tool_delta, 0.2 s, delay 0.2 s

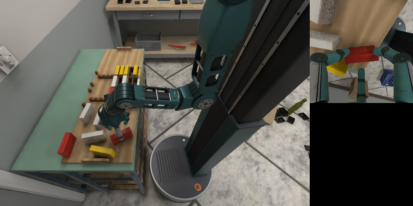R -164 560 298, 0 100 1, 99 0 -11, 62, tips 0 -39 152, 35 20 152, -34 20 152. Base. Camera 1505, -1 78 62, 100 1 0

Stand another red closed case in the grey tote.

R499500506500499500499t500501500i499499500m501500500
